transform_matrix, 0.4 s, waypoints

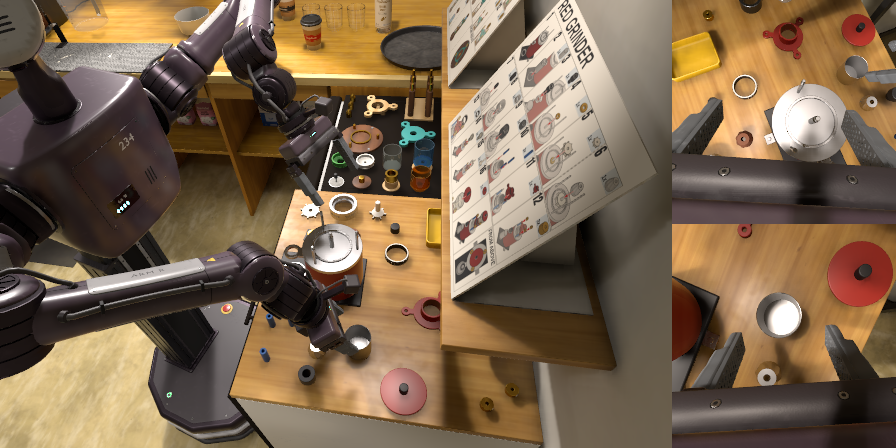R 593 -39 119, 29 28 -92, 68 -74 0, 74. L 490 182 280, 57 -12 -81, -21 -98 0, 110. Base. Camera 777 -353 856, -32 57 -76, 91 41 -7
right matrix: 0.674 0.678 0.293 0.593 0.619 -0.735 0.276 -0.039 0.403 -0.004 -0.915 0.119; gripper: 0.074
left matrix: 0.793 -0.206 0.573 0.490 -0.166 -0.978 -0.123 0.182 0.586 0.003 -0.811 0.280; gripper: 0.110
base: 0.000 0.000 0.000

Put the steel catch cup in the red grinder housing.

right matrix: 0.662 0.701 0.267 0.599 0.649 -0.713 0.265 -0.025 0.376 -0.002 -0.927 0.084
left matrix: 0.794 -0.207 0.572 0.489 -0.166 -0.978 -0.123 0.182 0.585 0.003 -0.811 0.280
